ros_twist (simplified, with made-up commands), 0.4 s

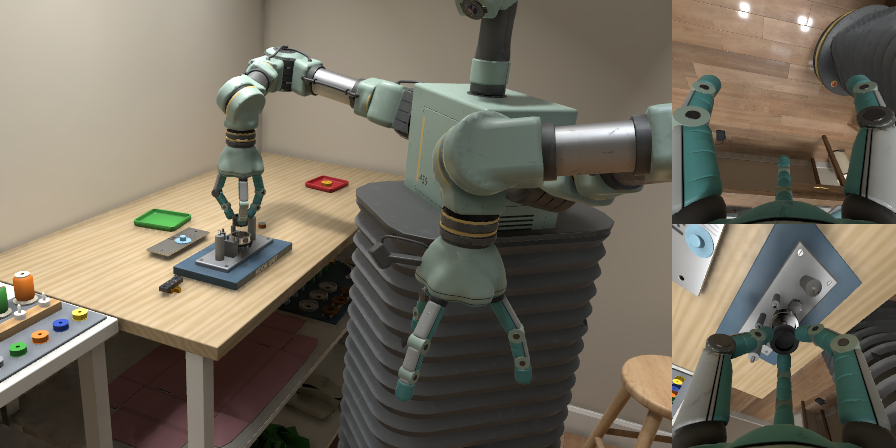R 415 -246 113, 0 0 -100, -85 52 0, 29, tips 0 -22 146, 20 11 146, -20 12 146. L 280 428 175, 0 0 -100, 0 -100 0, 142, tips 0 82 147, 71 -41 147, -71 -41 147. Base. Camera 599 954 555, -29 -89 -35, -96 29 6

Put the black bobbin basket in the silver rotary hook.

right_twist: {linear: {x: 0.000, y: -0.001, z: -0.001}, angular: {x: 0.02, y: 0.00, z: 0.00}}
right_gripper: {position: 0.014}
right_thumb: {thumb_x: 0.000, thumb_y: 0.000, thumb_z: 0.000}
right_index: {index_x: 0.000, index_y: 0.000, index_z: 0.000}
right_middle: {middle_x: 0.000, middle_y: 0.000, middle_z: 0.000}
left_twist: {linear: {x: -0.001, y: -0.001, z: 0.001}, angular: {x: 0.00, y: 0.00, z: 0.00}}
left_gripper: {position: 0.142}
left_thumb: {thumb_x: 0.000, thumb_y: 0.000, thumb_z: 0.000}
left_index: {index_x: 0.000, index_y: 0.000, index_z: 0.000}
left_middle: {middle_x: 0.000, middle_y: 0.000, middle_z: 0.000}
cmd_vel: {linear: {x: 0.000, y: 0.000}, angular: {z: 0.000}}
